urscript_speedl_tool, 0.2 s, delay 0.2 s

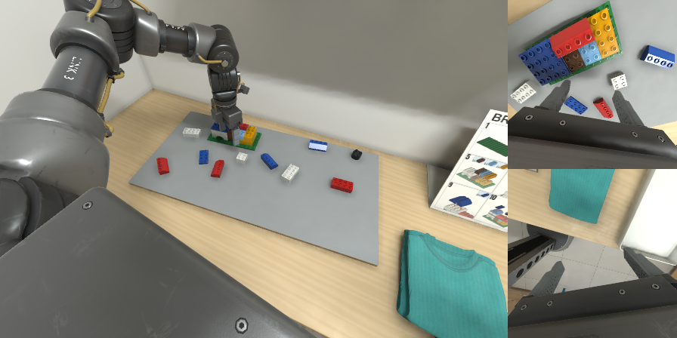R 486 322 -70, 0 100 0, 100 0 10, 110. L -85 514 568, -1 100 0, 58 0 -81, 78. Base. Head 32 51. Camera 605, 0 78 63, 100 0 0

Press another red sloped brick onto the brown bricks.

speedl(in_tool([0.000, 0.000, 0.000, 0.00, 0.00, 0.00]), a=5) # right
rq_move(1) # right
speedl(in_tool([-0.077, 0.072, 0.020, 0.02, 0.01, 0.69]), a=5) # left
rq_move(73) # left
set_base([0.000, 0.000, 0.00])
set_head([0.00, 0.00])
